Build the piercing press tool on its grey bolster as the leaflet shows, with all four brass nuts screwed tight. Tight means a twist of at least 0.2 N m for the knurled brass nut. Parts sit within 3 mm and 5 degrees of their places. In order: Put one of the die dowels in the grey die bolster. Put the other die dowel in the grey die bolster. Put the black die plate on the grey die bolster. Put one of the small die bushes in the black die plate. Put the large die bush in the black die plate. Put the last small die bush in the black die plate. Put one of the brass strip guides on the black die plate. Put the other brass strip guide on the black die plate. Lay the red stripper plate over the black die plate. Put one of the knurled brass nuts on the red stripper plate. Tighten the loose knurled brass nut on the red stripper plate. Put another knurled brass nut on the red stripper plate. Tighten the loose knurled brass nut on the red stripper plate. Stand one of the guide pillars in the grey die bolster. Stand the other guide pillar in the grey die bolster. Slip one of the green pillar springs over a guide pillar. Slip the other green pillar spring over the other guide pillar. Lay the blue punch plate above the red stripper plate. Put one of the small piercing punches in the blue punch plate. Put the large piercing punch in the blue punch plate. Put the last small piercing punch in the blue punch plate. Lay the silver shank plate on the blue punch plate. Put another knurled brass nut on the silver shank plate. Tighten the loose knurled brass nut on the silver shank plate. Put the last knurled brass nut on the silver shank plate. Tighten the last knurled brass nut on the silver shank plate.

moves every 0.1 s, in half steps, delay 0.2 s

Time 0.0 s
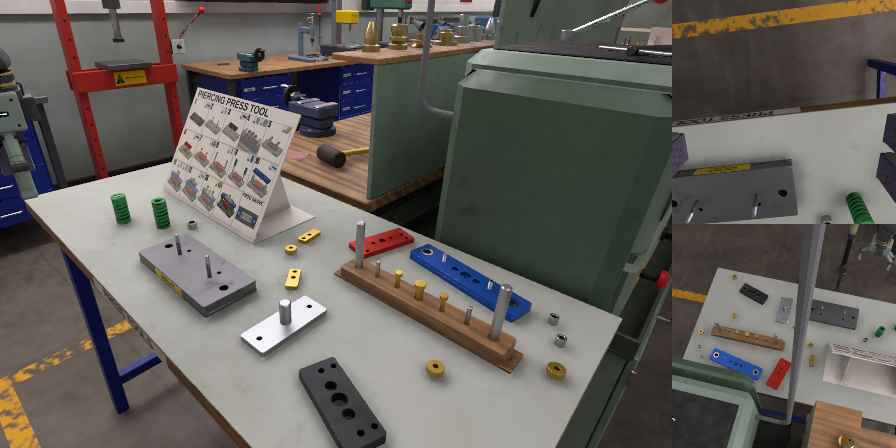C528 R374563410500600500437500578120e303535365

hold
R504498508500508494500
R510496518502522484500
R519492528505538474500e490522502
R523490535509546468500e488522500
R523488537511548466500e490540510
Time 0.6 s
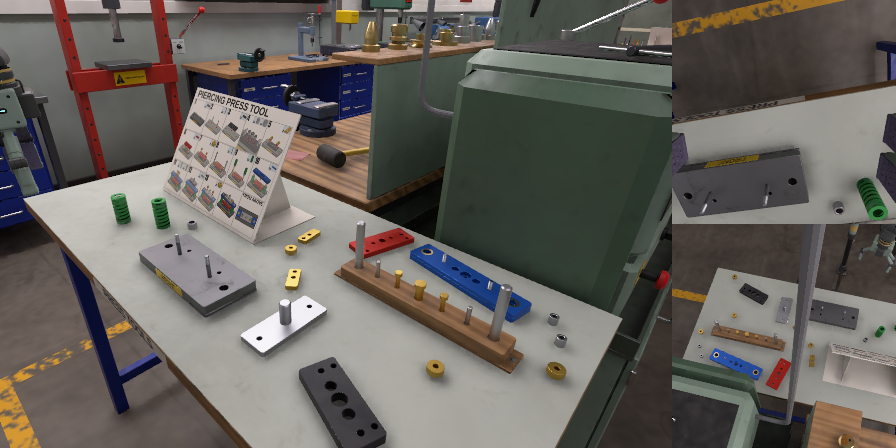C528 R376562413512599501451505587120e302539366

R525490539515550466500e494556518
R521492536515544470500e498554518
R517492526513532476500
R510494516510518486500
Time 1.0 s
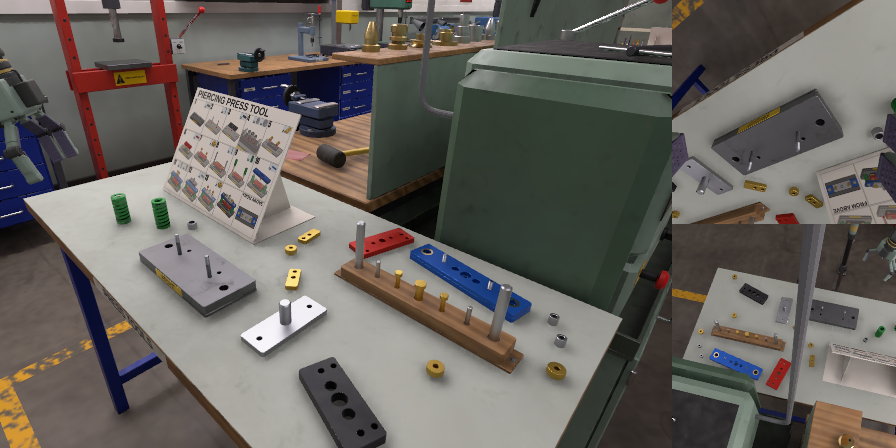C528 R381559421536593501486504599120e301549370

hold
R502500500502500498500
hold
R498500500
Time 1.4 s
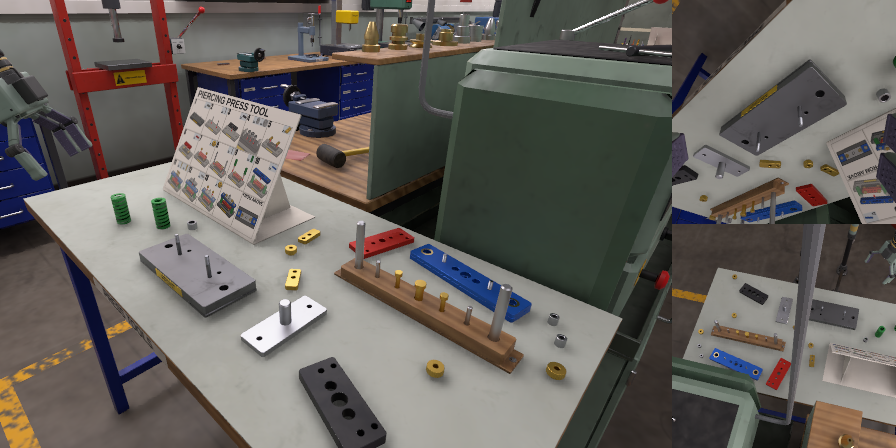C528 R382559423542591502495500600120e301552371

B502498501
B509492503
B518485507
B526477510
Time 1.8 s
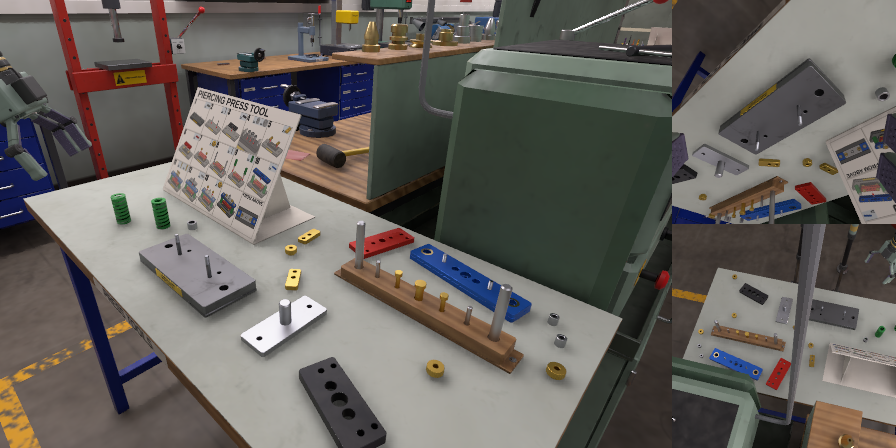C528 R383558424543590503494500600120e302553370

B533471513
B538467515
B542464517
B544463517
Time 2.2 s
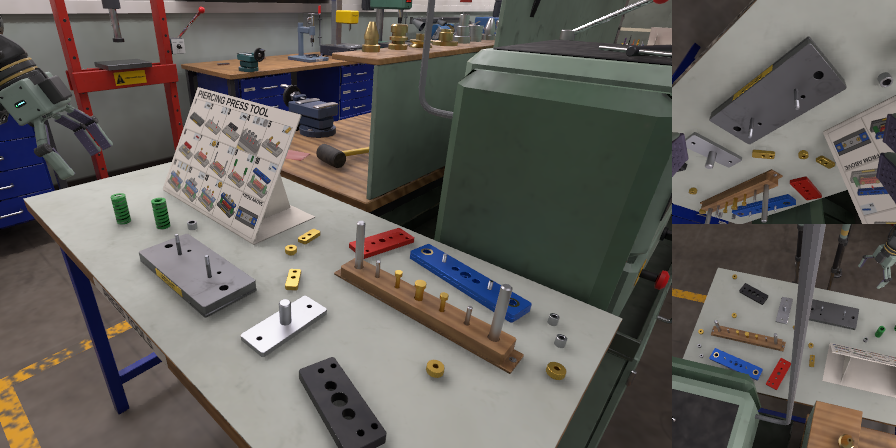C528 R395558426543590504490500600120e316553369

B544463517
B542464516
B537468514
B532473512
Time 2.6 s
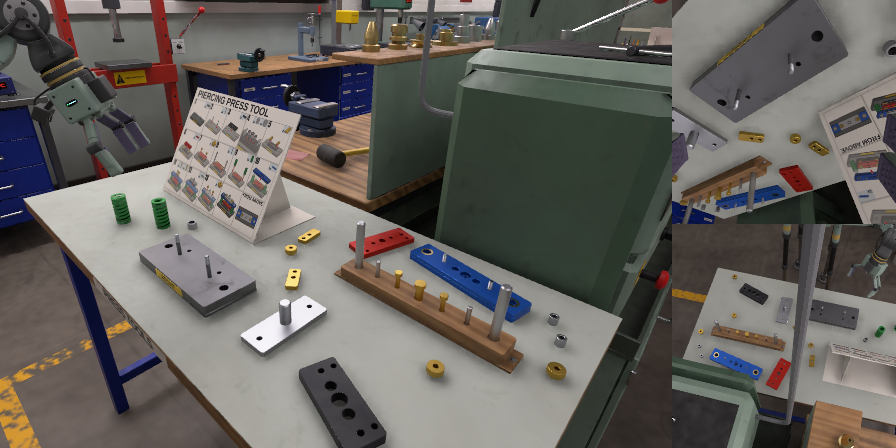C528 R413559429542591507485500599120e336553369

B525479511
B518485508
B508493503
hold
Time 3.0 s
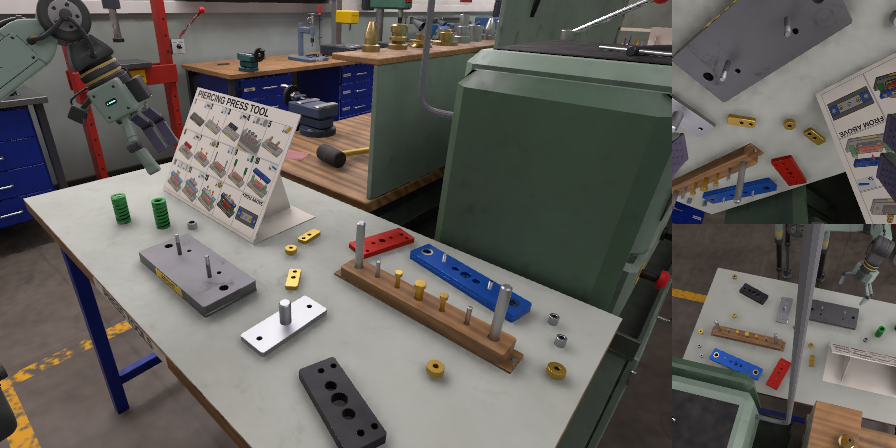C528 R423559432541591508482500598120e348552369

hold
hold
hold
hold
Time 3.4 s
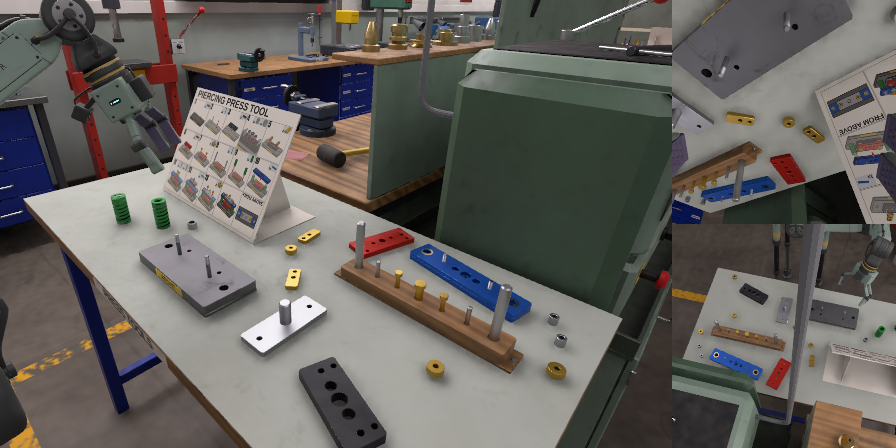C528 R423559432542591508482500598120e349552369

hold
R530506495500504504460
R562512489502508508460
R588516484502510512460e539478531
R600518482502510514460e551470537
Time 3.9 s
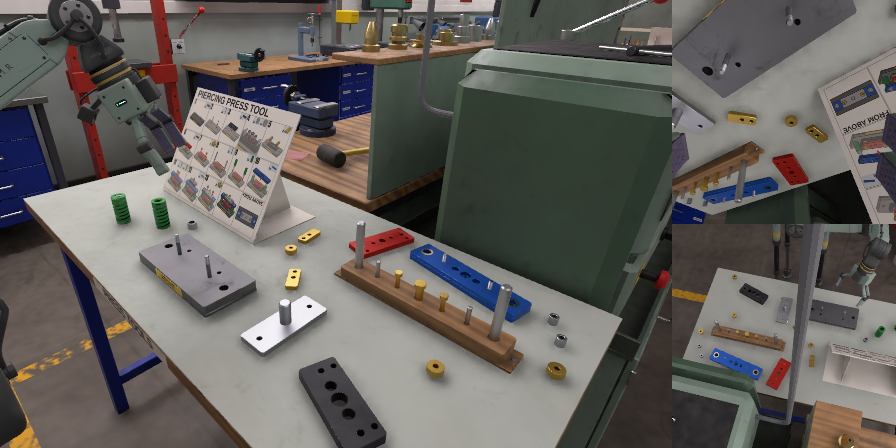C528 R429560431539592507485499599114e352552372

R606518479502512514460e561472543
R608520479502514514460e571476546
R606520481502512514460e577472542
R606520481500512514460e585472540
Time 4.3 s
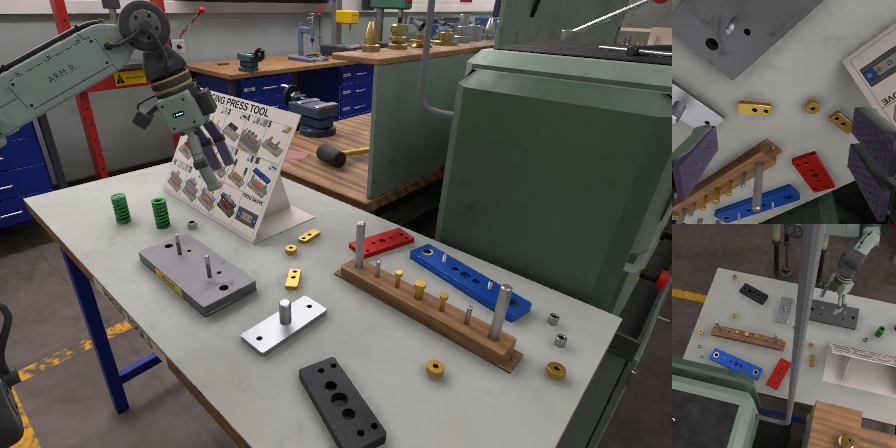C528 R452564427530595505494496600080e365546381

R604518480500514514460e591476538
R606518479502514514463e595480534
R606518479502512512500e601482530
R606520479500512512500e607488525
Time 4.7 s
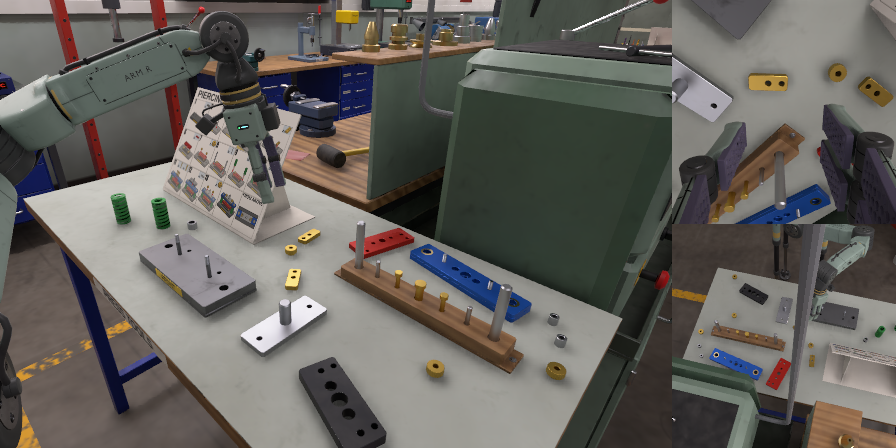C528 R475568423519598503505496600043e385540390

R604520482498514514500e610490517
R608520479498514514500e618492511
R608520479500512512500e620496503
R600522482500512512500e616502495
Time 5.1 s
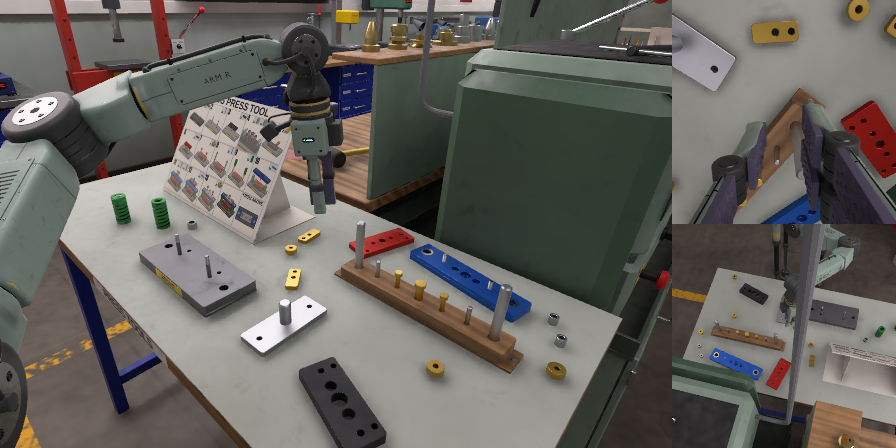C528 R499573418508600501515498599024e411538394

R588538486500512510500e600514494
R570554488500508506500
R542560493500504502500
R516558498
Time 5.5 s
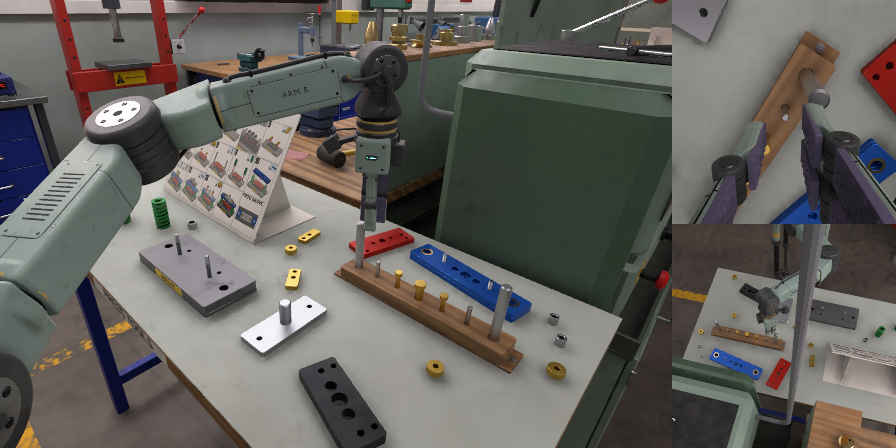C528 R518581415500600500523500597024e433540393

R502534500
hold
R500500500
hold
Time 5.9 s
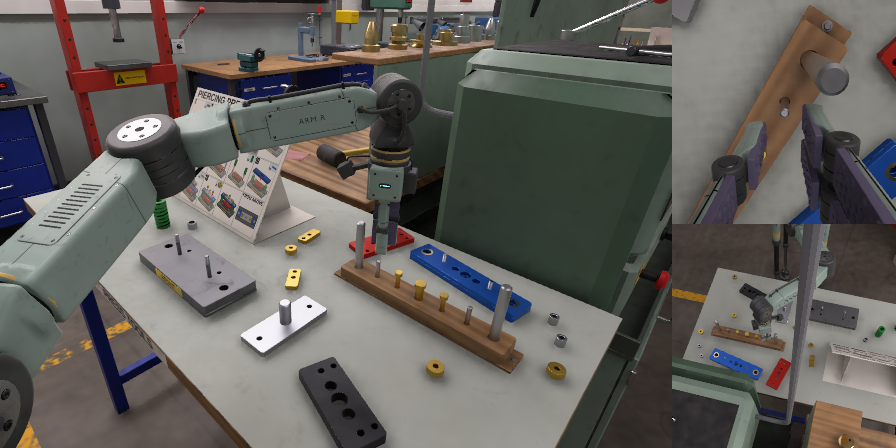C528 R520588414500600500524500597024e434545394

R500504502
R502518500
R502536500e498510504
R502544500
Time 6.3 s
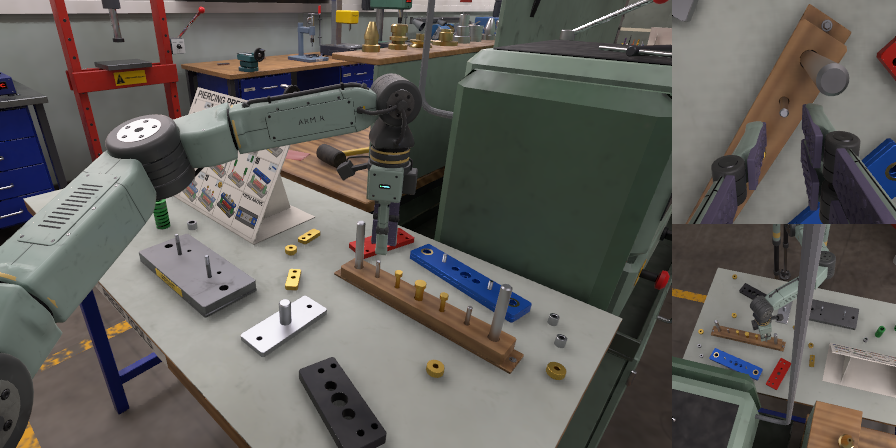C528 R520590414500600500524500597025e434546394

R500540500
R500536500
R500532500
R500520500
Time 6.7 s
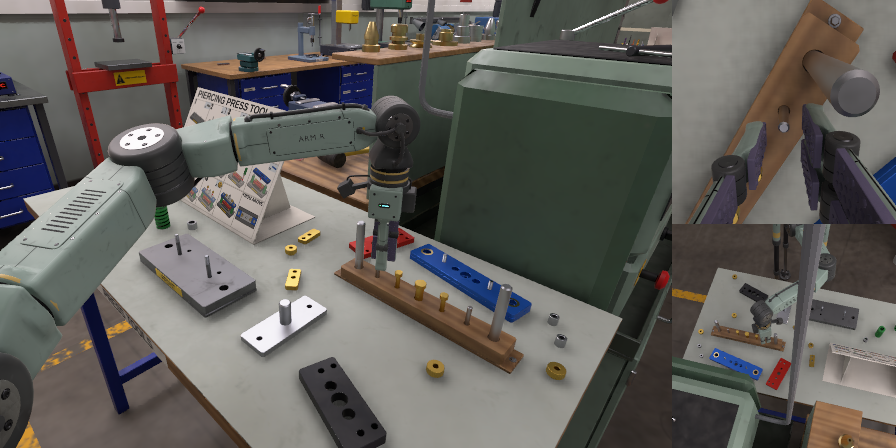C528 R521599414500600500524500597024e433549396

hold
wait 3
R500500500500500500476
hold
hold
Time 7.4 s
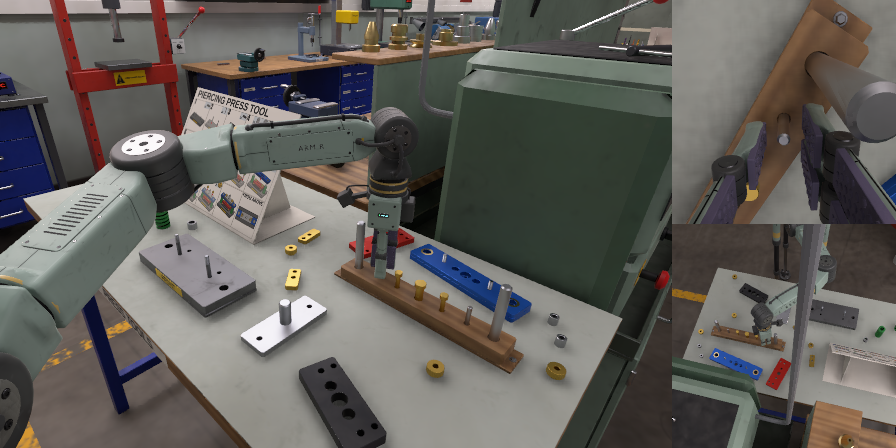C528 R521602414500600500524500597024e433551396

hold
hold
hold
hold
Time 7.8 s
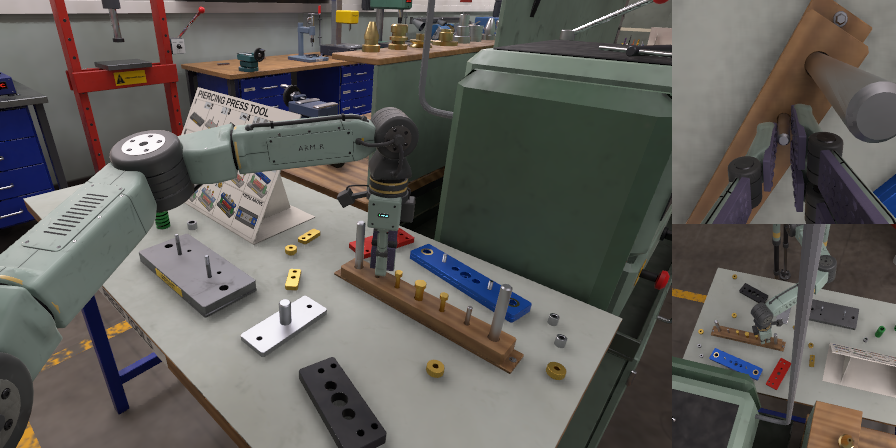C528 R521602414500600500524500597008e433551396

hold
R500484500
R500456500
R500428500e510460488
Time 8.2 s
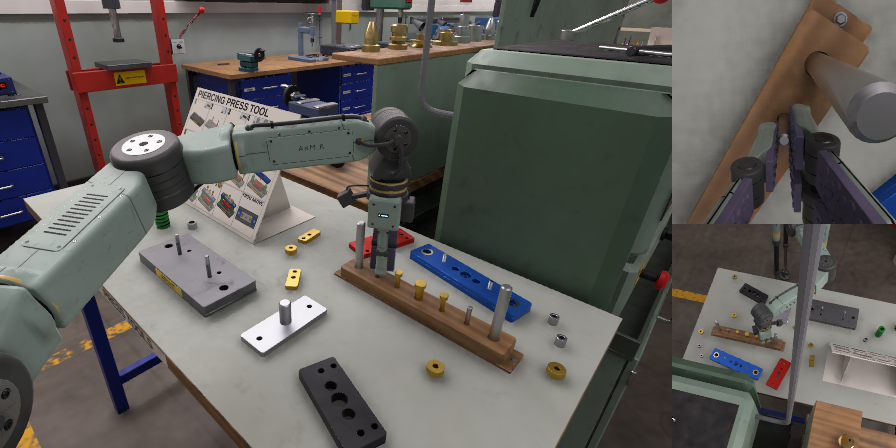C528 R521601414500600500524500597007e433550396

R500408500e512448482
R486408498
R460420497500498502500
R432452496500494502500
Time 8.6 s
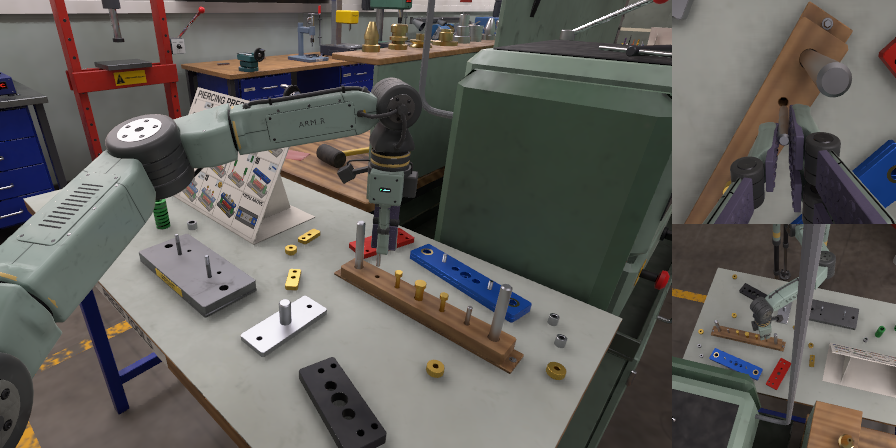C528 R520585414501600500524500597007e434541393

R408486494500492500500e408488508
R396508494500492500500e390496507
R396514494498492502500e396504502
R394514497498492502500e396506496
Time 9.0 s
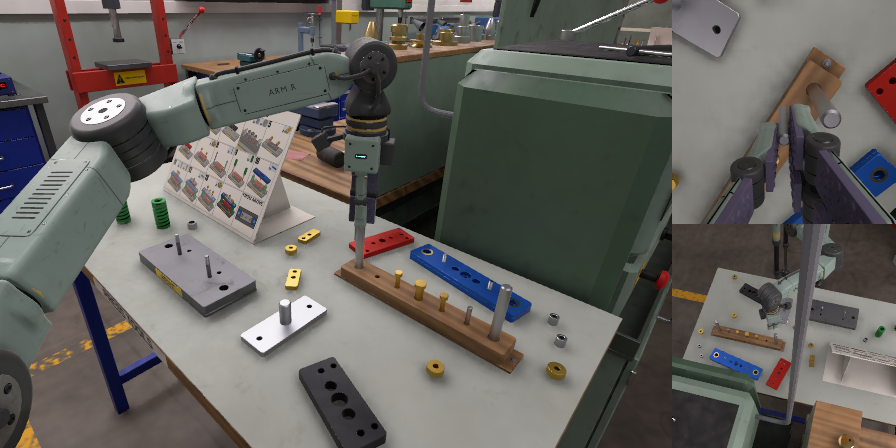C528 R504577413501600501519499598007e415538394

R394514501498492502500e398508490
R394514509498492500500e402512484
R396516516498492500500e408514480
R397516522498492502500e415516478
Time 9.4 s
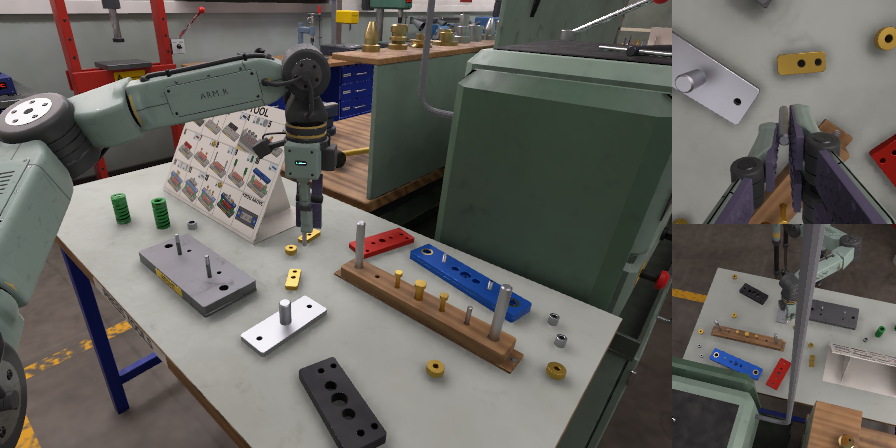C528 R481579413500600501514499599007e393539392

R399514530498492502500e423516476
R403514538498492500500e429518474
R405514544500492500500e437516473
R409514548500492502500e447516475
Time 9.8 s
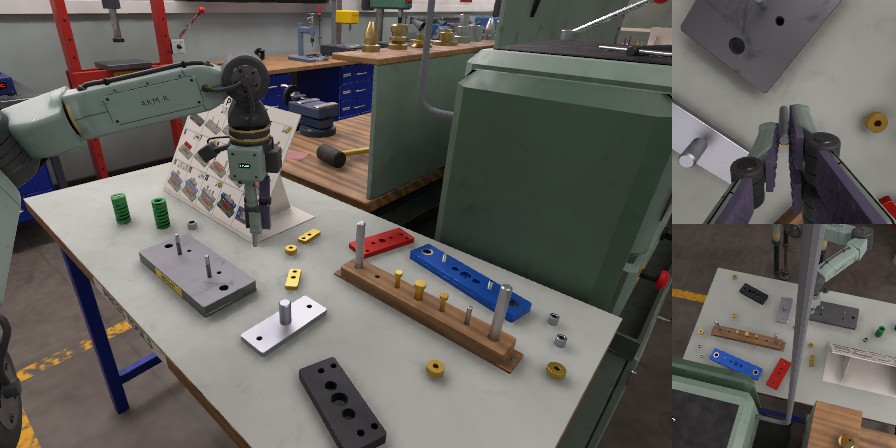C528 R459582419500600500507500600007e375543386

R409514550500492502500e453516477
R411516552500492502500e459516479
R415522550500492500500e464518481
R433532540500494500500e472520485
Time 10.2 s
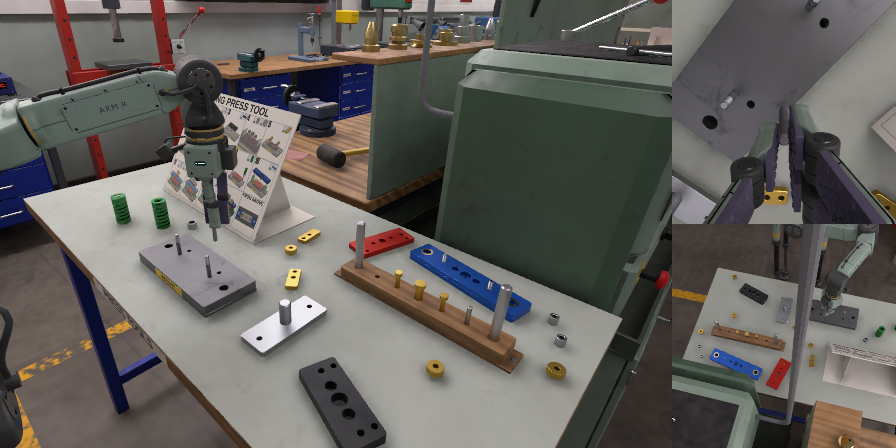C528 R438585429500600500501500600007e364547381

R463542523
R484538508502500502500
hold
R500502500
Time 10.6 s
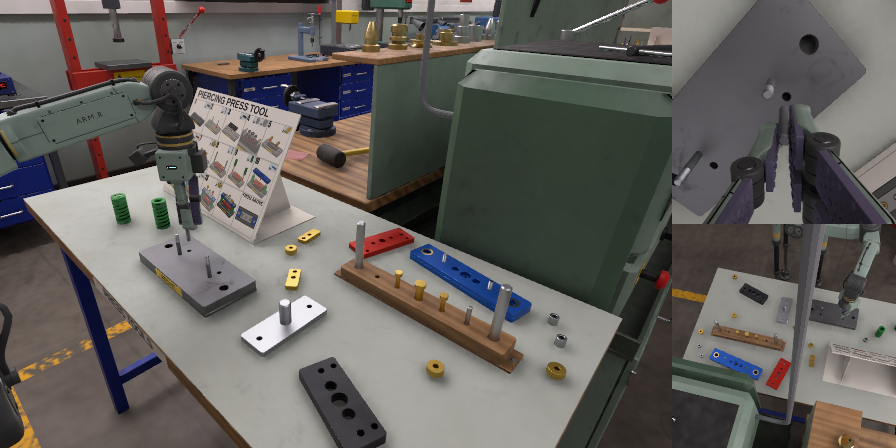C528 R426593436500600499498501600007e359552379

hold
hold
R500510500
R500518500500500498500
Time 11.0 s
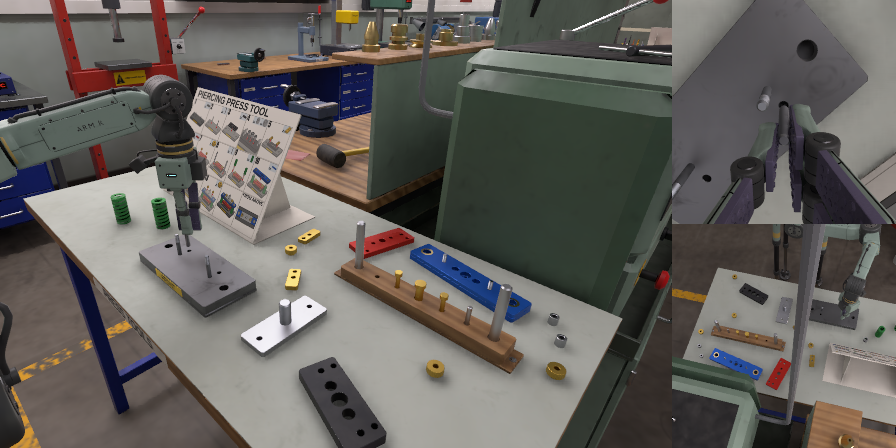C528 R426594437500600500498500600007e359552379

R500518500
R500512500
R500506500
hold
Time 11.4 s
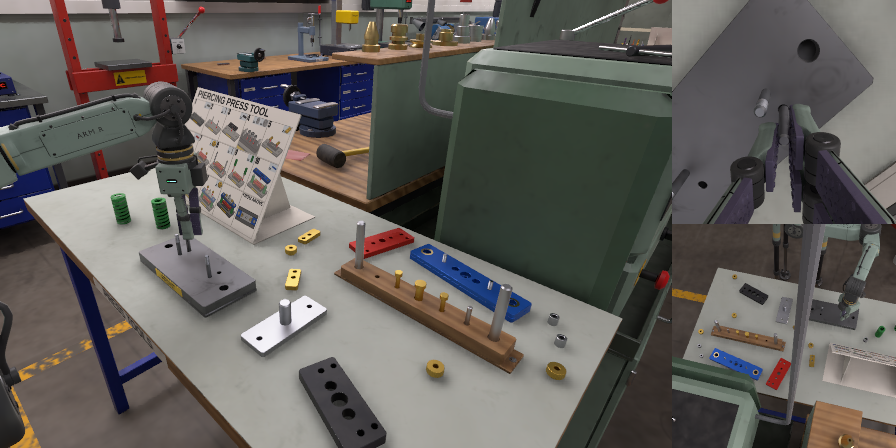C528 R426597437501600500498500600007e358554379

hold
R500508500
R500516500
R500518500
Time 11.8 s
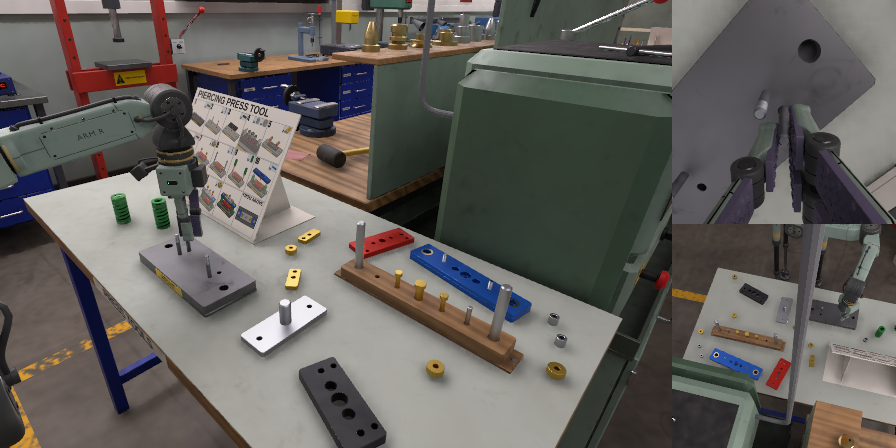C528 R426598436501600500498500600007e358555379

R500512500
R500506500
hold
hold
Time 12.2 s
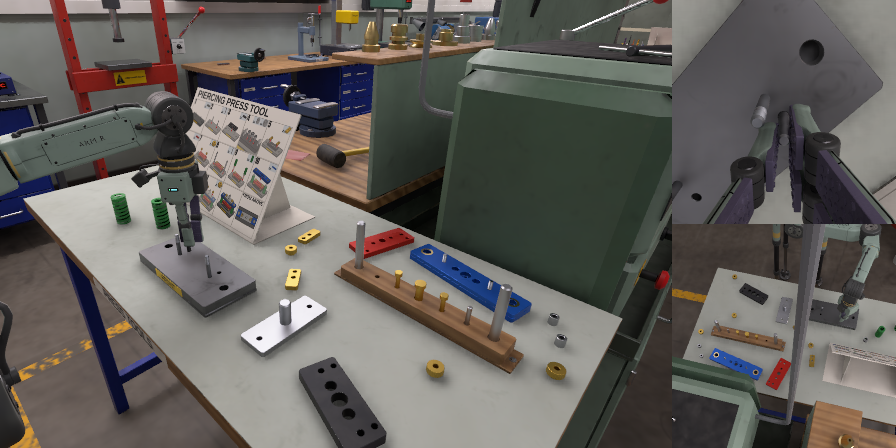C528 R426601436501600500498500600007e358556379

R500502500500500500511
hold
hold
hold
hold
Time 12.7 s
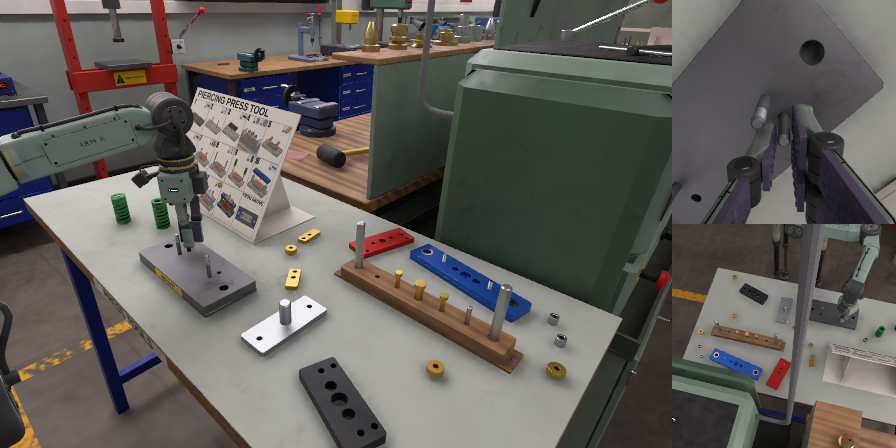C528 R426601436501600500498500600017e358556379

hold
R502472500500500500506e506476500
R508446498
R536446485500504500500
R565462470500508500500
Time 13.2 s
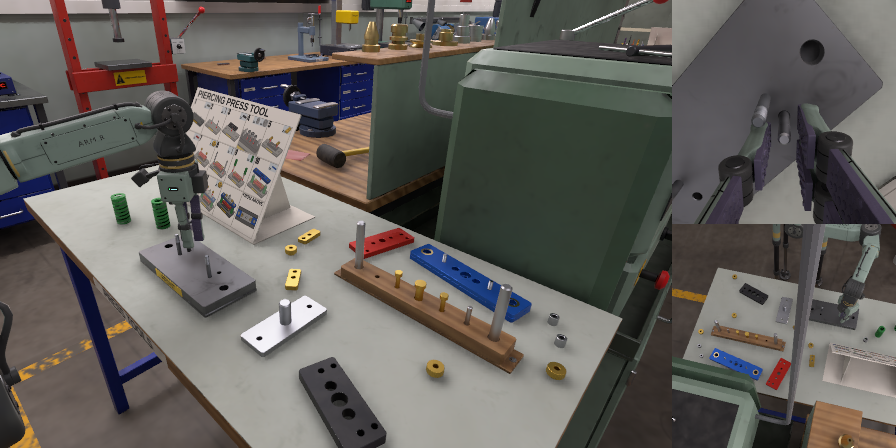C528 R426597437501600500498500600021e359552379

R587478464500510500500e543482525
R595488460500512502500e551482529
R597492458500512500500e557484531
R597494458500512500500e559488529
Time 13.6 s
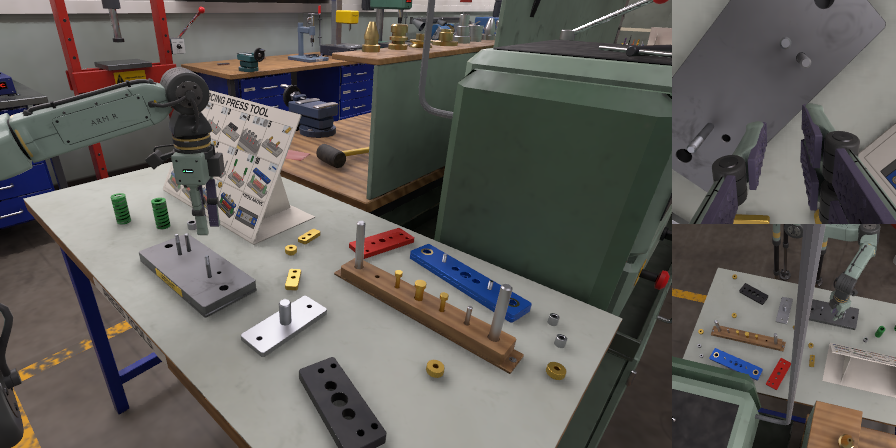C528 R441590430500600500504500600024e368548384

R599494458500512500500e565488528
R597494460498510500500e569492528
R597492460498510498500e573490526
R597494460500512498500e573488520
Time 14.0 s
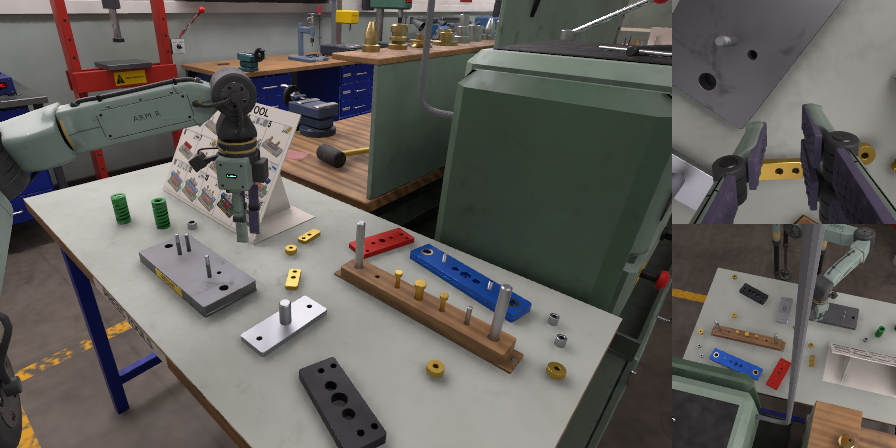C528 R463588421500600500513500599024e382546390

R599492458502512500500e578488518
R595492458500512500500e580490514
R595494460500512498500e582492510
R597494458500512498500e588496508
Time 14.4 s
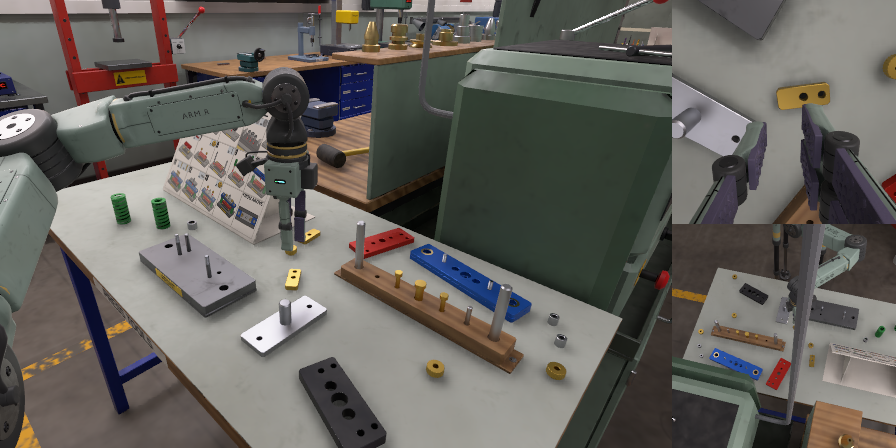C528 R484587412499600500522500598024e400543395

R599492458500512500500e592494502
R595494460500512500500e590492496
R597494458500512498500e592496492
R597494458500512498500e592500488
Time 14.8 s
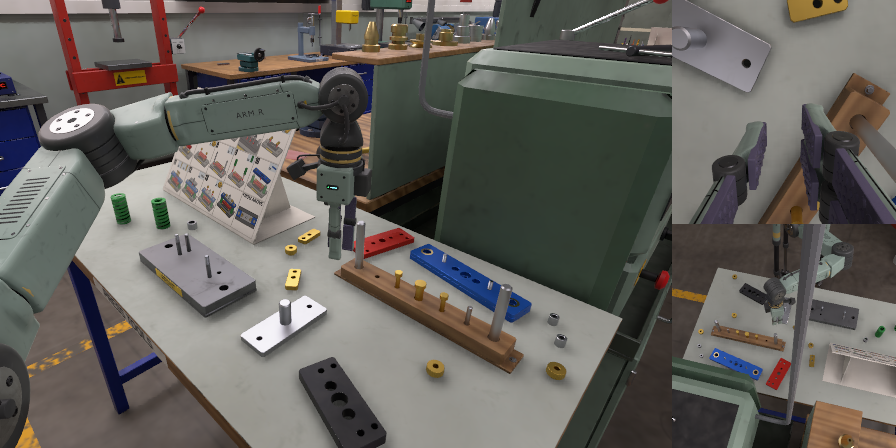C528 R505585403499600500530500595024e420541395

R597492460500512498500e596496480
R597492460502510498500
R595494460502510498500
R597494460502512498500
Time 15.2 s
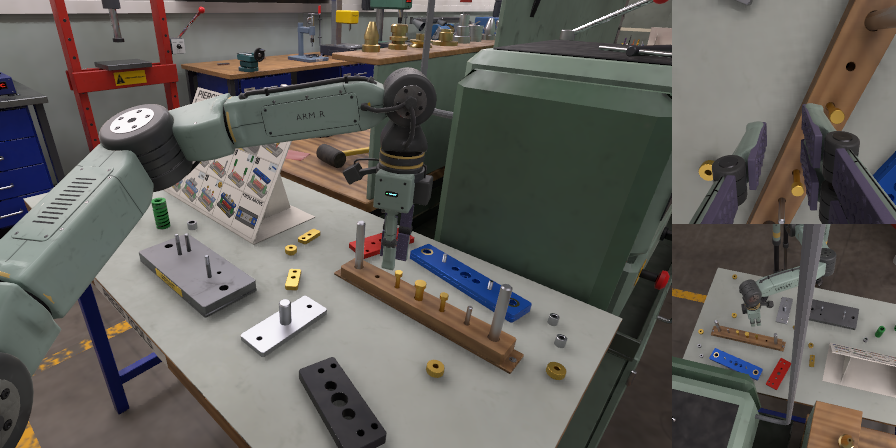C528 R527584394499600499539501592024e441541391

R595500460500512500500e593504454
R587508464500510500500e585502450
R557524477502506498500
R528538489
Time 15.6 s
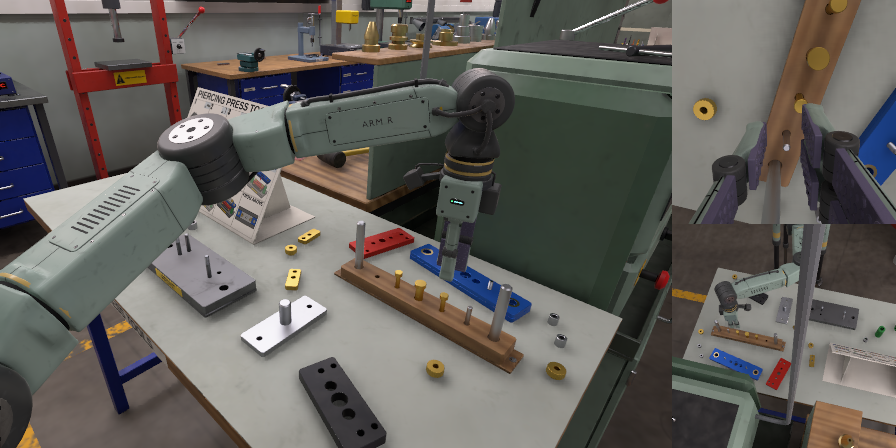C528 R548583385499600499547501588024e463542381

R510528498
R502510500
hold
hold
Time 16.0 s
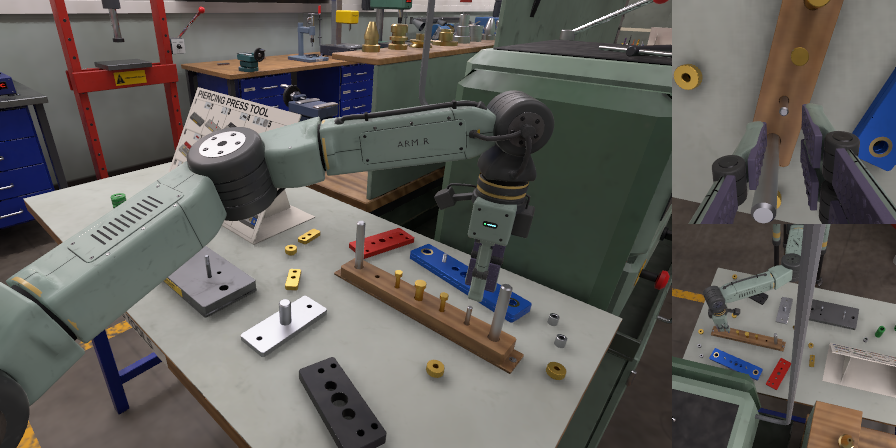C528 R554589382500600500548500588024e465545380

hold
hold
R500518500
R500538500
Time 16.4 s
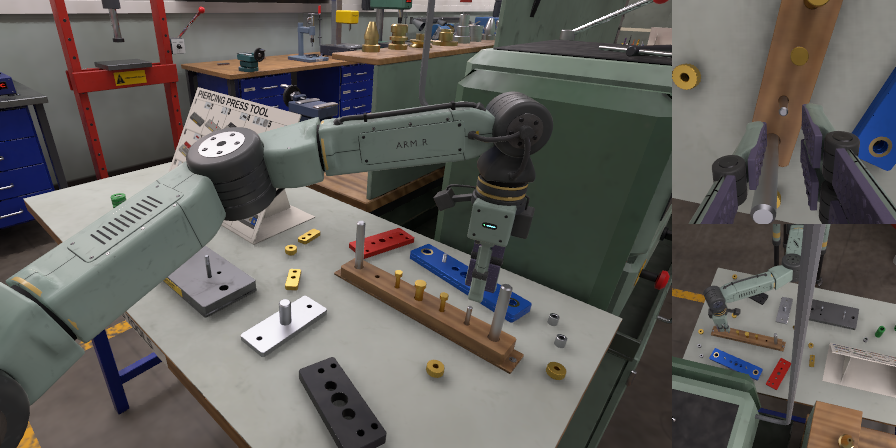C528 R554589382500600500548500588024e465545380

R500544502
R500540502
R500536500
R500532498
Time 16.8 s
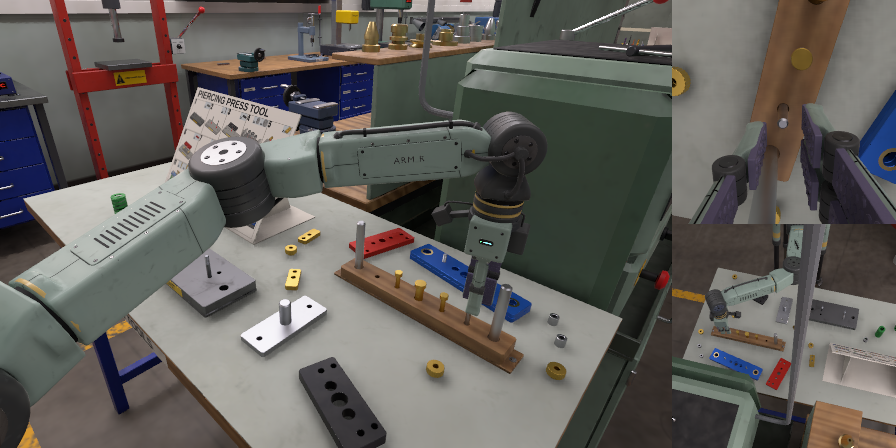C528 R554597382500600500548500588024e464549382

R500520500e498502502
hold
hold
hold
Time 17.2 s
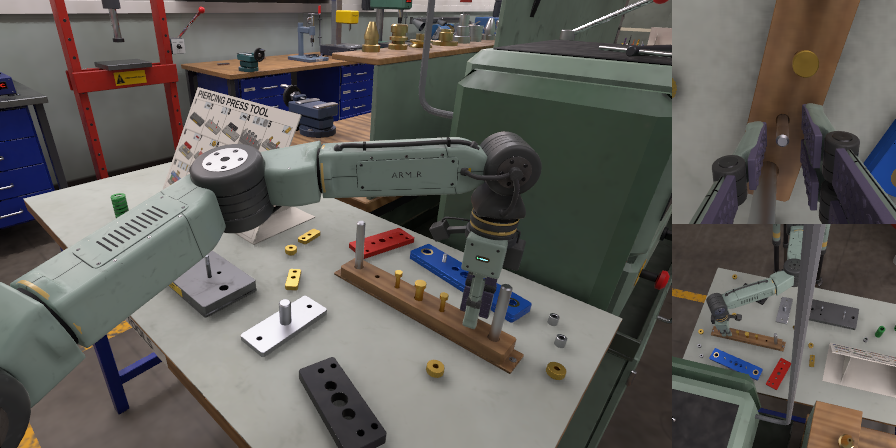C528 R554602382500600500548500588024e464551383

R500500500500500500476
hold
hold
hold
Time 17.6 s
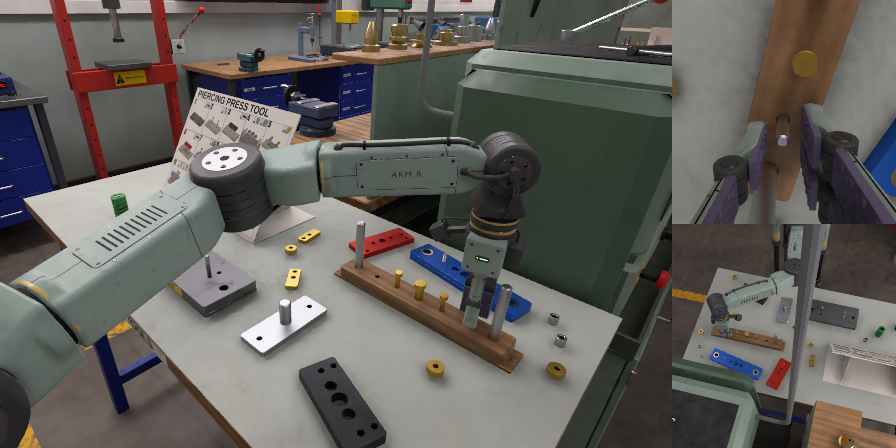C528 R554602382500600500548500588018e464551383

hold
hold
R500494500
R500470500
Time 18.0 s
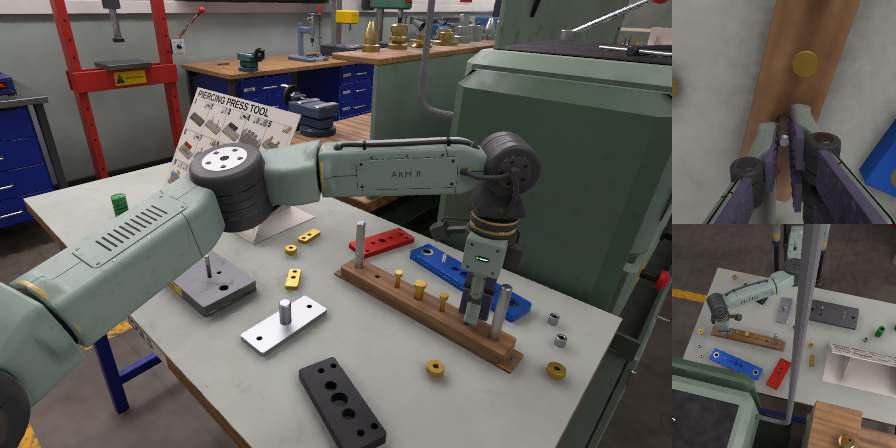C528 R554602382500600500548500588007e464551383

R496446500
R466442501500498500500
R432456504500496500500e433472532
R408476508500494500500e411476542
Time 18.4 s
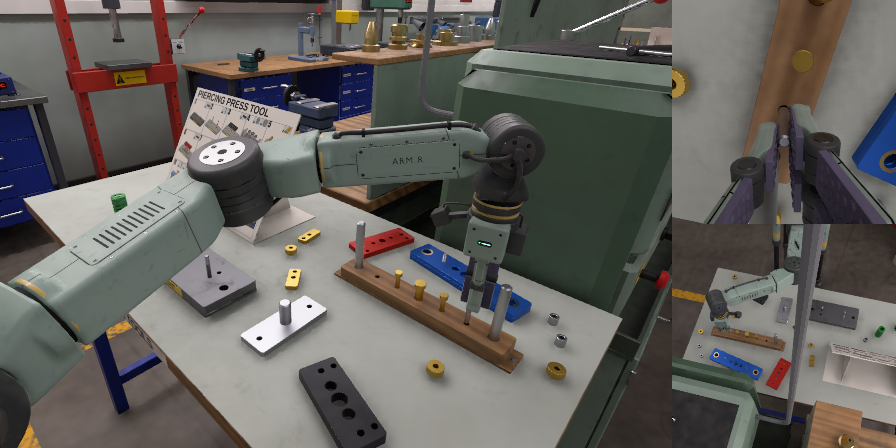C528 R551593382500600500547500588007e462547383

R396492506498494502500e401486542
R392498507498494502500e399492536
R390498507498492502500e397496530
R392498511498492502500e399496522
